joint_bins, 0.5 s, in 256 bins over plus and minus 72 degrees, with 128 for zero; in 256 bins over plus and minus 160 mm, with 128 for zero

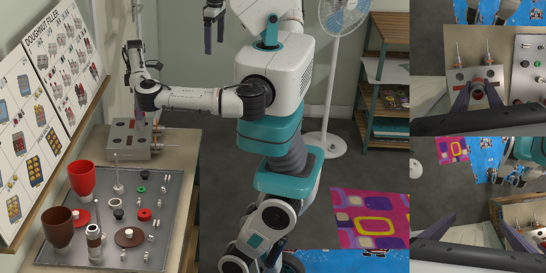R joints -13 130 24 109 -51 84 -150, 381 -336 296, 0 0 -100, 0 100 0, 128. L joints 87 13 -81 71 85 -98 84, 529 54 144, -2 1 -100, -44 90 1, 38. Torso joints 355. Base. Camera -351 1618 1128, 31 -79 -52, -93 -37 1

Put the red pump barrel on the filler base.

128 128 128 127 129 129 128 255 131 103 125 96 128 132 117 55 125 128 128 128
